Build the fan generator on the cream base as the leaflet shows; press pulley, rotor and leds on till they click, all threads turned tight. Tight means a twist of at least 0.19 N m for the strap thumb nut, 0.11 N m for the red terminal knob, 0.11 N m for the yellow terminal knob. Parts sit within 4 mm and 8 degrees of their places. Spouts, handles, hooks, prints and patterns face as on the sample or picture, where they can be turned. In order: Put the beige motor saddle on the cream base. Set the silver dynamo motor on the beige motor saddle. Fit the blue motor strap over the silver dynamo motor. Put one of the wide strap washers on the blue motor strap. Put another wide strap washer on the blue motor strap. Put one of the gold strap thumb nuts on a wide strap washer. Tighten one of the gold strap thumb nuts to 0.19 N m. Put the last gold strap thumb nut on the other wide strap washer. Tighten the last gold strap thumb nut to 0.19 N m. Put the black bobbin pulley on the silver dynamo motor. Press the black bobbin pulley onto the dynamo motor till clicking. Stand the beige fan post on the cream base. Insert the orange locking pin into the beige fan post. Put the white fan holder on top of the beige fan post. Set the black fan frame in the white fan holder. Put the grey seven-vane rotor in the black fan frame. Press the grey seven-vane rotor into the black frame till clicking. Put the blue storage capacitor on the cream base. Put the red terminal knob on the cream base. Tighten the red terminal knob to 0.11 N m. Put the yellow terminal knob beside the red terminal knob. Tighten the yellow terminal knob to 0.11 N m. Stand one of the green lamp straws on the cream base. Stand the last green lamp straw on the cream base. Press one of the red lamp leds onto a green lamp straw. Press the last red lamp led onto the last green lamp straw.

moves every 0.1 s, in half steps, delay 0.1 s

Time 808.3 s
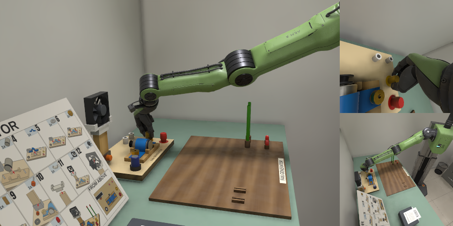C515 R476595519520597510457500590017t514530624i524562626m506562625r490540560e550533483

R506498503492562531500i498490497
R506498501494562531500m499492497r500501498
R506498501496562532500
R506498499501560533500i498489496r500501498
R506498499505558533500
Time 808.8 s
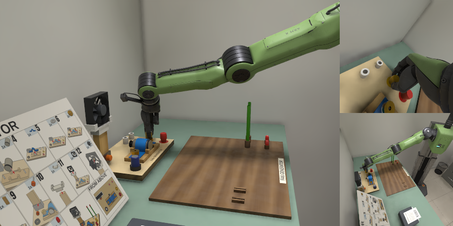C515 R476595519495600501511500599016t514531624i524562626m506561625r490542557e549532482

R506500499506550531500
R505500497506540529500
R505498497507530523500
R504498499508522517500
R502498500505512511500
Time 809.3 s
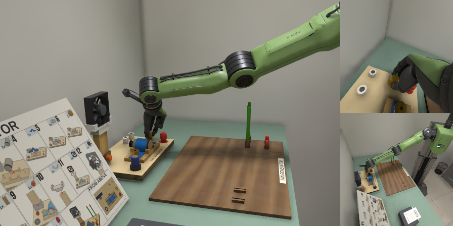C515 R476595519473596512544501590016t514531624i525562626m506561625r490542556e551536483

R502498500
hold
Rt505518494i497489496r500501500
Rt504514496i498492497m500495498
Rt501505499i499497499m500498500
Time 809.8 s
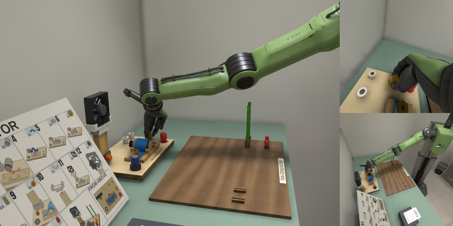C515 R477596519473595513545501590016t515530624i524562626m506561624r490543556e551536483

R500496500500498500500t499499500i500501500m500501500r500499500
Rt499498500i500502500m500503500
R500498500500498498500t500497500i500503500m500504500
R498498500499494496500t500497500i500504500m500505501
R498500502497490492500t501494500i500507500m500506501r500499504
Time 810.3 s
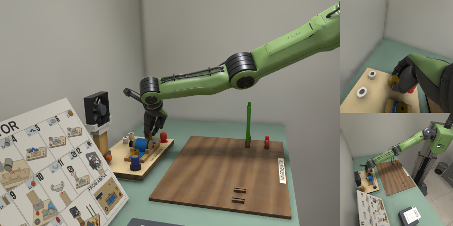C515 R476595519475596511542500591025t514526624i525566626m506566625r490542556e551536483

R498500502494482485500t501497500r500498506
R496498501493474481500i499503500r500498506
R496498501493464475500m501501500r500499506
R496498501494454471500m501501500r500500504
R496500501496446469500
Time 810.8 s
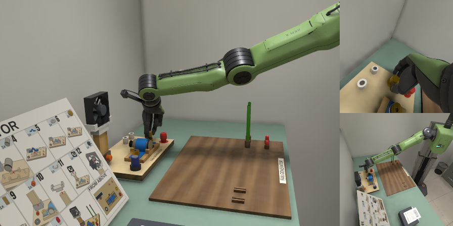C515 R476595520494600501512500599032t515523624i524571626m506570626r490540565e549532482

R494500501499440467500r500501501
R494500499503436466500
R494500497507434467500r500500501
R495500495511432467500
R495502493515432468500
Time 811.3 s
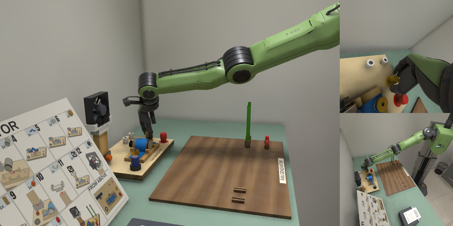C515 R476595519521597511455500589032t515523624i524571626m507570626r490540566e549532483

R495502493518434470500
R497502494520438475500
R499502494519448478500
R501502494516458484500
R501502496514468490500
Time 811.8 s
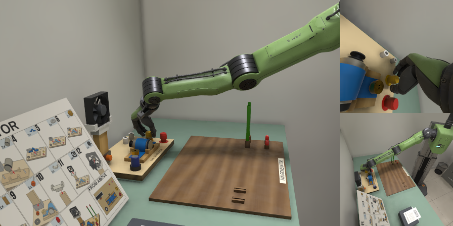C515 R476595519528589537421500561032t515523624i524571626m507570626r490540566e555539488

R501500496511476493500t500505500i500494500m500495500
R500500498506486497500i500493500m500494500
R500500500502496498500t500505500i500493500
Rt500505500i500493500m500494500
R500500500498504500500t500504500i500498499m500494500
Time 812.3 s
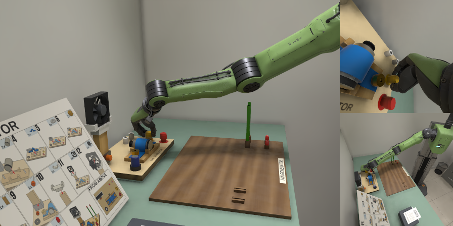C515 R476595519527586544415500552021t515528625i524564626m507564626r490540566e557540490

R500500500495508503500t500499500m500494500
R500500500493516505500t500505498i499493498m500498498
R500498500489526509500t501513496i499490498m499495497r500500497
R502498502486534512500t502520494i498488497m499492496
R502498502481544518500i498488496r500500497
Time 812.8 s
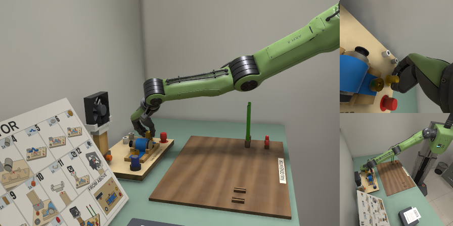C515 R476595519528591531427499569017t514530624i524562626m506561625r490540564e554538487

R503496505481554522500t503519494r500500497
R503496505480560525500r500500497
R503496505484562528500r500500497
R506496503488562529500m500493497r500500497
R506496503490562529500
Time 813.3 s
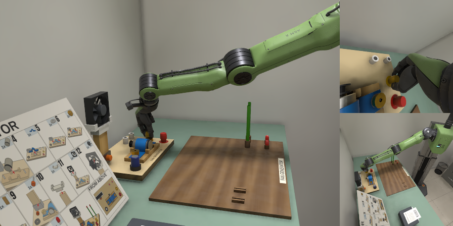C515 R476596520514599504472500596015t513531624i524562626m506560625r490540559e549532483

R506496501494562531500t505518494r500501497
R506496501498562532500t505515496i498490497m500495498
R506496499501560533500t506517495i498489497m500494498
R506498497503558535500t506518494i498488496m499494497r500501499
R505498497506550531500
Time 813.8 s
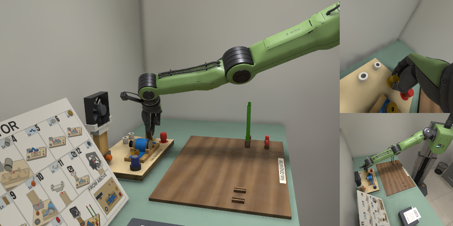C515 R476595519489599503521500598015t514531624i525562626m506560624r490541557e549532482

R505498497508540529500r500502499
R502498498509530523500
R502498498505520519500
R500498500503512510500
R500496500501504504500
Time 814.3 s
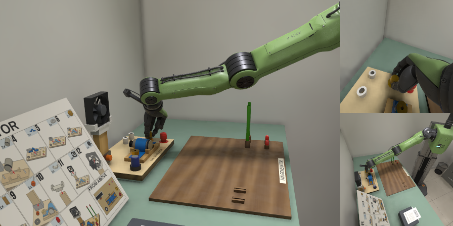C515 R477596519473595513544501590015t514531624i525562626m505560624r490543556e551536483

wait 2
Rt504514496i497491497m500496499
Rt502505499i499497499m500499500
R500496500500498500500t500499500i500501500m500501500
R500498500498498498500t500498500i501502500m500502500
R500498502499494496500t500497500i500503500m500504500
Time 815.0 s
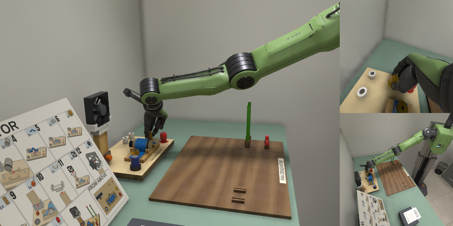C515 R477595519474596512544501590020t513528624i525564626m505562624r490543556e551536483

R498498502497490492500t500496500i500504500m500505500
R498498502496482485500t501494500i499507500m500506501r500498504
R496498501493474481500t502495500i499505499m501505501r500499505
R496500501493464475500t501498500r500499505
R496500501494454471500t501500500m501502500r500499506
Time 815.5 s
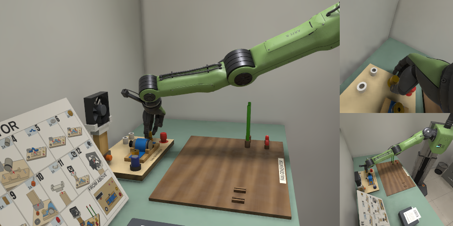C515 R476595519486599504526500597032t515522624i524570625m506569625r490542560e549533482

R496500501497446467500m500501500
R494498501499440467500r500499504
R494500499503436466500
R494500497507434467500
R495502495511432467500
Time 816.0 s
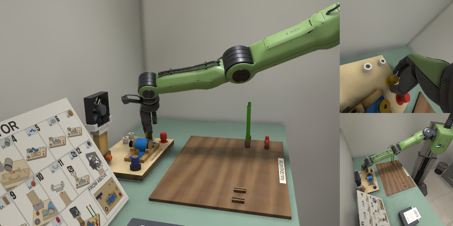C515 R476595520514599504473500596032t515523624i524571625m506570625r490540566e549532483

R495502493514432470500
R495502493518434470500
R497502494520438473500
R499502494519448478500
R499502494516458484500
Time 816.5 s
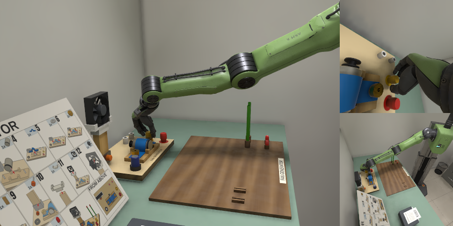C515 R476595519528590532425500567032t515523624i524571625m506570625r490540566e554538487

R501502496514468490500
R501500496511476493500t500504500i500496500m500497500
Rm500496500
Rt500504500i500496500
Rt500504500i500496500m500496500
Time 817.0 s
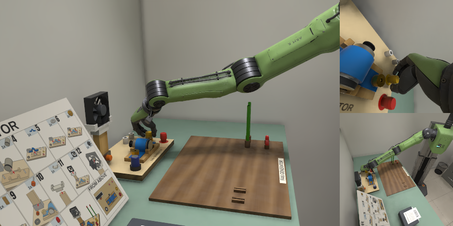C515 R476595519527586544415500552024t515527624i524566625m506566625r490540566e557540490

R500500500498502500500i500496500m500496500
R500500500496508501500t500503500i500495500m500496500
R500500502493516505500t500499500i500495500m500496500
R500498502489524509500t500504499i499499499m500499499
R501498504486534512500t501511497i499496498m500496498r500500498
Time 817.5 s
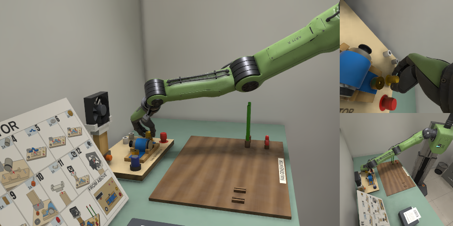C515 R475595519528589535423500563020t514528624i524563625m506563625r490540566e555539488

R503498505484544516500t502519495i498494498m500494497r500500497
R503498505481552522500t503518495i499493498m500493497
R503498506480558525500t502512497i499495499m500495498r500500497
R505498507484562528500t502511497i499494498m500494498r500500497
R505498505488562529500
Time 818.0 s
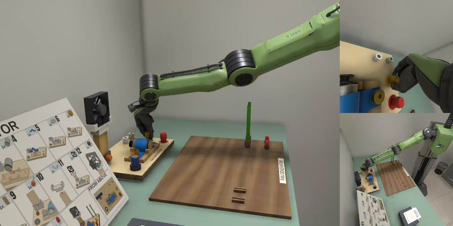C515 R476595519520597510457500590017t515530624i524563625m506563624r490541561e550533483

R506498503490562531500r500500497
R506498503494562531500
R508498501498562532500
R508500499501562533500m499495499r500501498
R508500499503558533500
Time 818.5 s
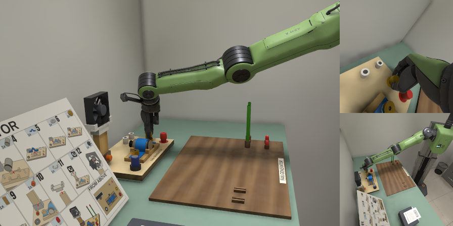C515 R476595519494600501511500599017t515530624i524563625m506562624r490541558e549532482

R506500497506550531500
R506500497508540527500r499501499
R504500499509530523500
R504500499508520517500
R502498498505512511500t501513496r500501499
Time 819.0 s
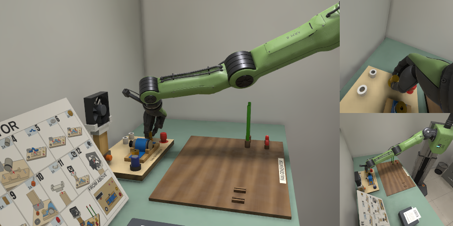C515 R476595519474596512543500590017t515530624i524563625m505562624r489542556e551536483

R502498500t502515496i499492498m500495498
Rt502516495m500494498
Rt502517495
Rt502513496i499494498m500496498
Rt501504499i499498499m500499499
R500498500500498500500t500499500i500501500m500501500
Rt500498500i500502500m500502500
R500498500498498498500t500497500i500503500m500504500
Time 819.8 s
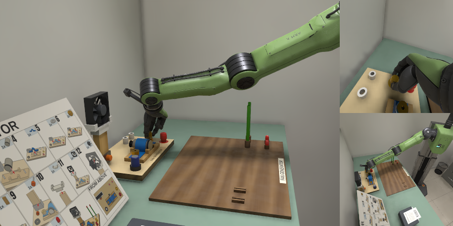C515 R476595519472595513544500590020t515529624i524564625m505562624r490543555e551536483

R500500500497494494500t500496500i500504500m500505500
R498500502497490492500t500495500i500505500m500506501r500498504
R496500501496482487500t500497500r501497506
R496498501495474481500m501503501r500498508
R496498501493464475500
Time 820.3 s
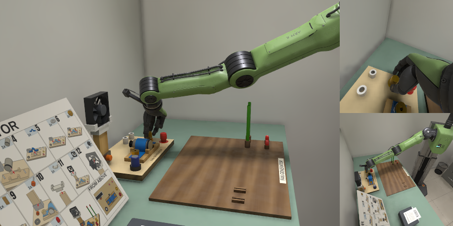C515 R476595519479597508535500594031t515523624i524570625m506569625r490541560e550534482

R496498501494456471500r500500504
R496498501496446469500
R494500501499442467500r500500502
R494500499500438468500r500500501
R494500497504440470500
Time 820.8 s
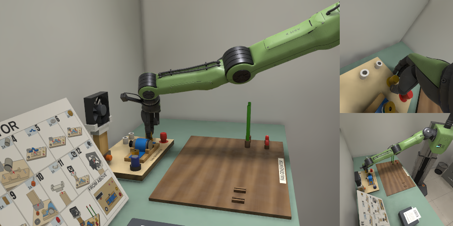C515 R476595520505600501491500600032t514523624i524570625m506570625r490540566e549531482

R496500497508448475500
R498500498507458479500
R496500497506466485500
R496500497506476489500t501504500i500496500m500496500
R498502498503488494500t501505500i500495500m500495500
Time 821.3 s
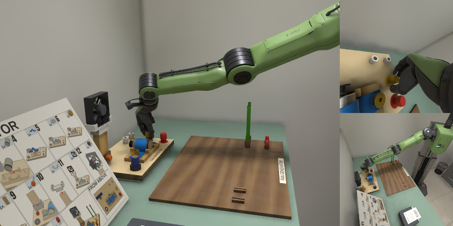C515 R476595519523597513451500587030t515524624i524569625m506570625r490540566e550533484

R500500498i500495500m500495500
Rt500504500i500495500m500495500
Rt500503500i500495500m500495500
R500500500t500504500i500494500m500495500
Rt501509498i499495498m500496498
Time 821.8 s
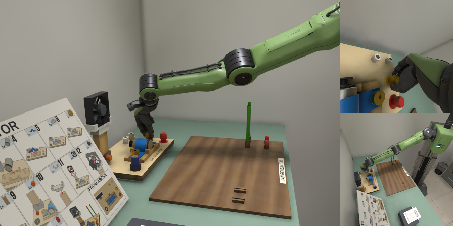C515 R476595519523596513450500587019t515528625i525562626m507562626r490540566e550533484

Rt503529488i497486494m499487493r500500498
Rt506545475i495477489m498479488r500500497
Rt507548470i495474488m498477486
Rt507547472r500500497
R502498500500502502500t506544475i498476489m496478488r500500497
R500498500499508504500t504537481i495482492m497481490
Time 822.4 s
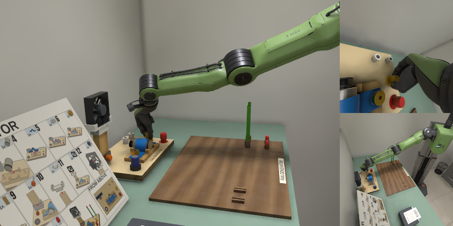C515 R476596519523597513451500587014t515531624i528559624m507562625r490540561e550533484

R500498502497514508500t504535483i493486494m498483491r500500497
R498496502495518509500t509538480i491486494m500483491
R499494504495520509500t511542476i494480491m499480489r500501497
R499494504497520510500t512545471i494477489m500478487
R499494504497520510500r500501498
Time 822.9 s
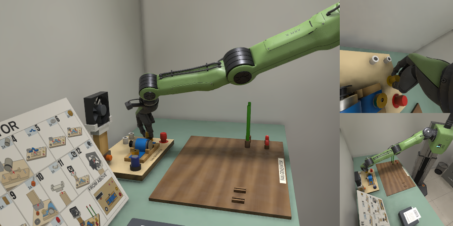C515 R476596519517598507463500593011t511533623i526559624m502559624r490541558e549532483

R501494504497520510500t512545472i494476489r500501499
R499494504497520510500i495475488r500501499
R497496504498520512500
R497496504498520512500
R498496502498520512500
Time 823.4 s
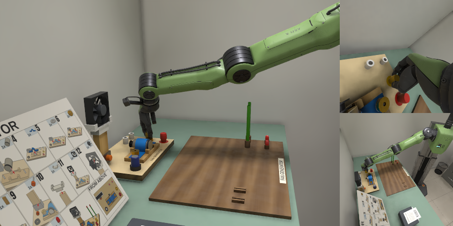C515 R476596519509600502481499598013t514532623i524562625m506560624r490542556e549532483

R497496504497518510500
R495496503499512508500
R495496503499506504500
Ri496472486m499480488r500501500
hold
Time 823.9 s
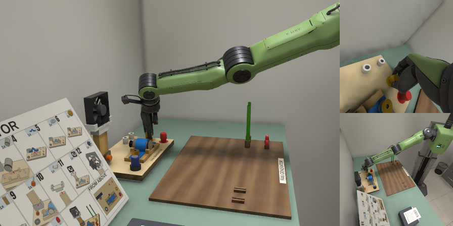C515 R476596519505600501490500600014t515532623i524563625m506559624r490542556e549531482

R496496501499502504500
R498496502499510506500
R500496502498520512500
R500496500500526514500
R500496500500528516500
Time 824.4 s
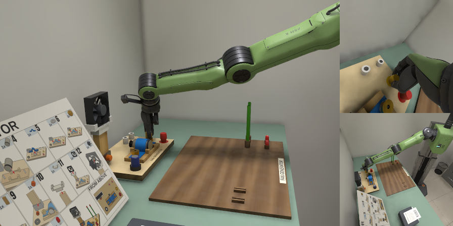C515 R477596519501600500499500600014t516532623i524563625m506559624r490543556e549532482

R500496502501528518500
R500496502502526516500
R498496502500518512500
Ri496470486m499482490
hold
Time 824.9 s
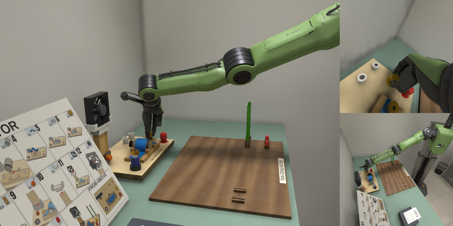C515 R477596519491600502519500598014t520532623i523564626m506558623r490543556e549532482

hold
R494496501500498502500t501538481i497477490m497486493
R494498501500496500500t502514496i500493498m497494497
Rt504499500i501501500m499499499
R498498502500496500500t505497500i500503500m501502499
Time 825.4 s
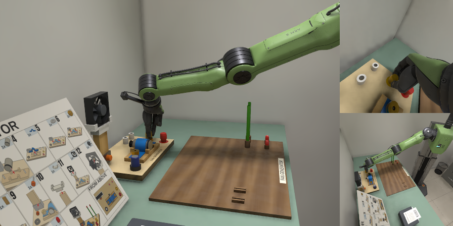C515 R477596519492600502518499598015t516531624i523564626m506559624r490543556e549532482

R494498503498490498500t504497500i500504500m501503500
R492498503499482494500t502497500i500504500m500504500
R492498501498472488500t499493500i500505500m500509501r500498504
R494498499499462482500t497494500i500503499m499510501r500499505
R496500499502450474500t496496500m499508501r500499505
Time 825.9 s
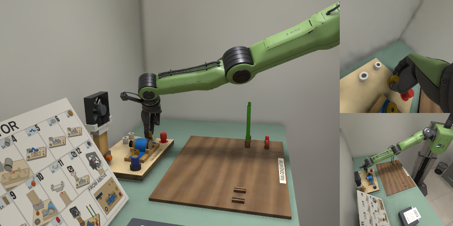C515 R476595520498600500502500600029t519524624i524570626m507567624r490542558e548531482

R496500499506442471500t497500501m499502501r500499505
R496500497508446473500r500499504
R496500497507454477500t499501500m500498500r500499504
R496500497506464483500m500499500
R498502498506474487500t499505500i500498501m500496500
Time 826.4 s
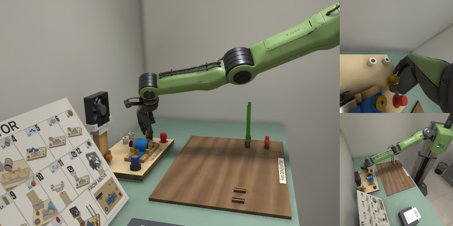C515 R476595520520597510456500590032t516523624i524571625m506571625r490541566e550533483

R498500498503486494500i500497500m500495500
Ri500496500m500495500
Rt500505500i500495500m500495500
Rt500505500m500495500
Rt500500499i500496500m500495500
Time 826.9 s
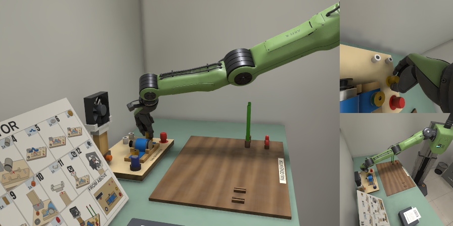C515 R475595519522597513450500587022t515528625i524566625m506564625r490541566e550533484

Ri500495500m500499500
Rt500500499i500495500
Ri500500499m500498499
Rt502522494i499492497m499489496r500500499
Rt504537485i497484494m499482492r500500497
Rt505538483i497482493m499482491
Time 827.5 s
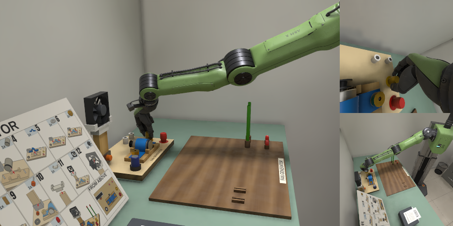C515 R475596519522597513451500587016t515530624i524562625m506561625r490541565e550533484

Rt505538482i497481492m499481490r500500497
Rt505538481i497480492m499481490r500500497
R502498500t506542477i496478490m500479488
Rt507546473i496477489m501476486r500500497
Rt507548471i497474488m500475485r500501497
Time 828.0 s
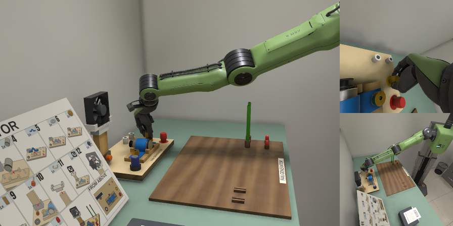C515 R475596519522597513451500587014t516532624i520563625m504560625r490541560e550533484

Rt506547471i500472487
Ri500471487r500501497
R500498500500504502500i498472487r500501498
R500496502497512506500
R500496502497518508500
